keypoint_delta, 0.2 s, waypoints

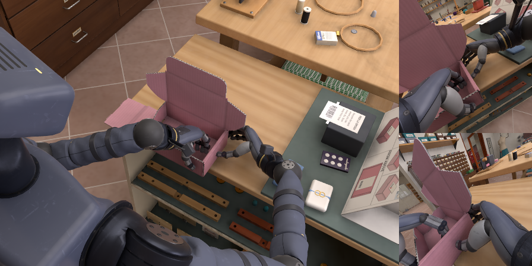R 90 953 725, -88 43 23, 17 -16 97, 60, tips 12 6 124, 21 83 125, 4 80 125, -13 78 121, -27 80 109. L 23 958 670, 25 96 -9, -60 8 -80, 47, tips 17 -14 124, 17 -78 125, 4 -76 125, -13 -74 121, -28 -75 109. Base. Camera 1800, 2 78 62, 100 -3 0

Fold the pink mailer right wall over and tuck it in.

R494502501502497518498501488t504508500i500495500r500500500l500499500 L499500489520500525504494499t498495499i504501500m500500500r500500500l500500500 B499500500
